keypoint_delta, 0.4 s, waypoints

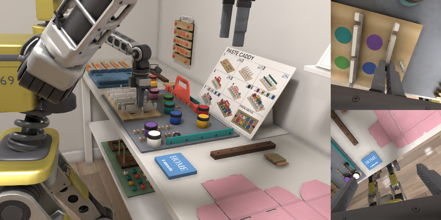R 145 79 648, 0 100 0, 4 0 -100, 110. L -80 428 1124, 0 100 0, 41 0 -91, 5. Base. Camera 487, 2 37 93, 100 -6 0

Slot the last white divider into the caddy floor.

R500500500 L501508500496501504500501495 B500500500
